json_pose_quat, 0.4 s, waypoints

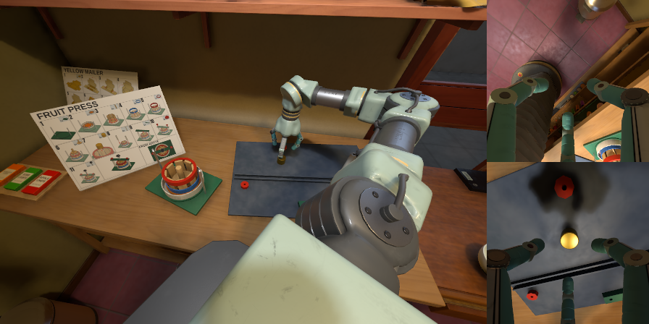R 314 -585 93, 0 0 -100, -99 16 0, 73, tips 0 -44 146, 38 22 146, -38 22 146. L 472 293 219, 0 0 -100, 98 18 0, 60, tips 0 38 147, 33 -19 147, -33 -19 146. Base. Head -49 46. Camera 76 -63 586, 45 -52 -72, -76 -65 0
{"right": {"position": [0.314, -0.585, 0.093], "rotation": [0.001, -0.650, 0.760, 0.000], "gripper": 0.073, "thumb": [0.000, -0.044, 0.146], "index": [0.038, 0.022, 0.146], "middle": [-0.038, 0.022, 0.146]}, "left": {"position": [0.472, 0.293, 0.219], "rotation": [0.000, -0.640, -0.769, -0.002], "gripper": 0.060, "thumb": [0.000, 0.038, 0.147], "index": [0.033, -0.019, 0.147], "middle": [-0.033, -0.019, 0.146]}, "base": [0.000, 0.000, 0.000], "head": [-0.857, 0.803]}

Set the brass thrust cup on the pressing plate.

{"right": {"position": [0.312, -0.591, 0.070], "rotation": [-0.001, -0.649, 0.761, -0.002], "index": [0.039, 0.023, 0.146], "middle": [-0.038, 0.023, 0.147]}, "left": {"position": [0.473, 0.295, 0.218], "rotation": [-0.003, -0.640, -0.768, 0.000], "thumb": [0.000, 0.039, 0.147]}}
